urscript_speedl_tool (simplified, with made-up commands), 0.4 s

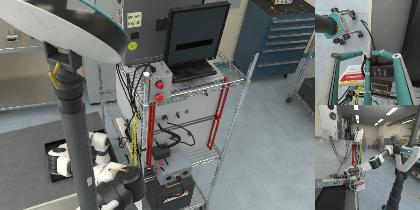R -219 1560 1038, 3 98 -20, 12 20 97, 32, tips 0 -23 200, 20 11 200, -19 11 199. Base. Camera 1608, 4 67 74, 100 -6 0

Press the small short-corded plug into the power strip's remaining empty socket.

speedl(in_tool([0.005, 0.008, -0.006, 0.00, 0.00, 0.00]), a=5)
rq_move(183)
set_thumb([0.000, -0.026, 0.000])
set_index([0.022, 0.013, 0.000])
set_middle([-0.027, 0.015, 0.000])
set_base([0.000, 0.000, 0.000])
